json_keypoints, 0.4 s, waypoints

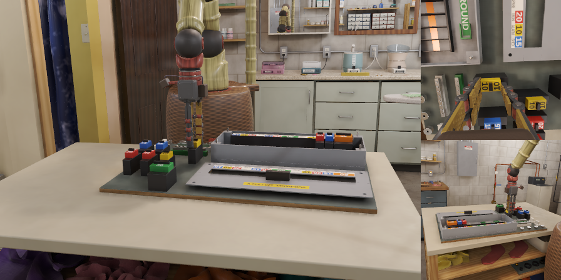R 594 -126 89, 1 0 -100, 92 -39 1, 39. Camera 1852 -234 410, -96 12 -25, 13 99 -3
{"arm": {"points": [592.9, -126.3, 208.6, 566.4, -115.0, 88.4, 620.8, -137.8, 88.8]}}

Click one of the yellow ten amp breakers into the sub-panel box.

{"arm": {"points": [593.5, -77.0, 289.1, 570.8, -67.3, 169.0, 616.6, -86.8, 169.1]}}
